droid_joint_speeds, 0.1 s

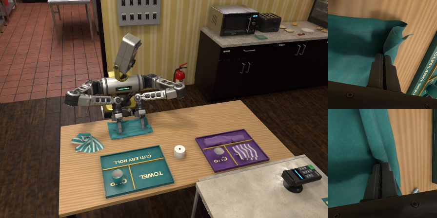R joints 111 28 -110 138 -118 83 24, 370 -78 28, 58 0 -81, 81 0 58, 3. L joints 102 30 -102 140 58 -91 21, 366 81 28, 59 0 -81, 81 1 59, 2. Torso joints 290. Base. Camera 1707 -229 1178, -77 26 -58, 29 95 4

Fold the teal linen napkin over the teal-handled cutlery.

[0.00, 0.00, 0.00, 0.00, 0.00, 0.00, 0.00, 0.90, 0.00, 0.00, 0.00, 0.00, 0.00, 0.00, 0.00, 0.88, 0.000, 0.000, 0.000, 0.00]
